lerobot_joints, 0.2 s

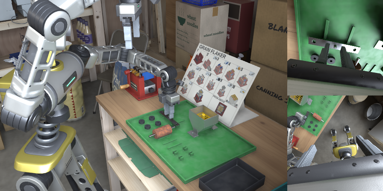R joints 157 -4 -119 60 -19 104 -125, 339 39 506, 0 0 -100, 0 -100 0, 110. L joints 60 63 -71 102 -105 84 77, 423 320 47, 0 0 -100, 64 -77 0, 30. Torso joints 448. Base. Camera 564 -904 817, -18 86 -48, 98 18 -5
{"right_j1.pos": 156.7, "right_j2.pos": -4.1, "right_j3.pos": -118.9, "right_j4.pos": 60.5, "right_j5.pos": -18.8, "right_j6.pos": 103.5, "right_j7.pos": -125.1, "right_grip.pos": 100, "left_j1.pos": 59.7, "left_j2.pos": 63.0, "left_j3.pos": -71.4, "left_j4.pos": 102.1, "left_j5.pos": -105.0, "left_j6.pos": 84.2, "left_j7.pos": 77.5, "left_grip.pos": 27, "t1.pos": 447.5, "forward.pos": 0.0, "left.pos": 0.0, "turn_left.pos": 0.0}

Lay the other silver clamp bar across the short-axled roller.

{"right_j1.pos": 156.7, "right_j2.pos": -4.1, "right_j3.pos": -118.9, "right_j4.pos": 60.5, "right_j5.pos": -18.8, "right_j6.pos": 103.5, "right_j7.pos": -125.1, "right_grip.pos": 100, "left_j1.pos": 58.7, "left_j2.pos": 62.7, "left_j3.pos": -71.8, "left_j4.pos": 101.5, "left_j5.pos": -105.8, "left_j6.pos": 83.0, "left_j7.pos": 77.4, "left_grip.pos": 27, "t1.pos": 447.6, "forward.pos": 0.0, "left.pos": 0.0, "turn_left.pos": 0.0}
